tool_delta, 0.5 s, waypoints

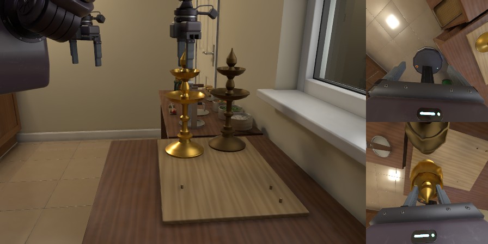R 8 112 916, 0 100 0, 42 0 -91, 45. L -338 125 1064, 0 100 0, 84 0 -55, 110. Base. Camera 409, 0 31 95, 100 -1 0

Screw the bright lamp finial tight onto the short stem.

R500500500500500402500 L500500500 B500500500
